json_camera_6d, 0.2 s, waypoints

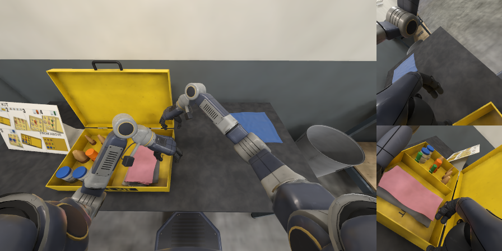R -84 7 655, 0 64 77, -100 0 0, 50, tips 15 14 124, 24 79 125, 6 79 125, -10 41 66, -21 39 59. L -85 144 540, 0 64 77, -100 0 0, 50, tips 15 -14 124, 24 -79 125, 6 -79 125, -10 -40 66, -21 -39 60. Base. Head 0 50. Camera 700, 0 -64 -77
{"right": {"position": [-0.084, 0.007, 0.655], "rotation": [-0.001, 0.768, -0.640, -1.000, -0.002, 0.000], "gripper": 0.050, "thumb": [0.015, 0.014, 0.124], "index": [0.024, 0.079, 0.125], "middle": [0.006, 0.079, 0.125], "ring": [-0.010, 0.041, 0.066], "little": [-0.021, 0.039, 0.059]}, "left": {"position": [-0.085, 0.144, 0.540], "rotation": [-0.004, 0.767, -0.642, -1.000, -0.003, 0.003], "gripper": 0.050, "thumb": [0.015, -0.014, 0.124], "index": [0.024, -0.079, 0.125], "middle": [0.006, -0.079, 0.125], "ring": [-0.010, -0.040, 0.066], "little": [-0.021, -0.039, 0.060]}, "base": [0.000, 0.000, 0.000], "head": [0.001, 0.872]}

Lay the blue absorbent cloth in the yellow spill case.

{"right": {"position": [-0.083, 0.007, 0.655], "rotation": [-0.001, 0.768, -0.641, -1.000, -0.002, -0.001], "gripper": 0.050, "thumb": [0.015, 0.014, 0.124], "index": [0.024, 0.079, 0.125], "middle": [0.006, 0.079, 0.125], "ring": [-0.010, 0.041, 0.066], "little": [-0.021, 0.039, 0.059]}, "left": {"position": [-0.083, 0.144, 0.540], "rotation": [-0.004, 0.767, -0.642, -1.000, -0.003, 0.002], "gripper": 0.050, "thumb": [0.015, -0.014, 0.124], "index": [0.024, -0.079, 0.125], "middle": [0.006, -0.079, 0.125], "ring": [-0.010, -0.040, 0.066], "little": [-0.022, -0.039, 0.059]}, "base": [0.003, -0.054, 0.000], "head": [0.002, 0.872]}
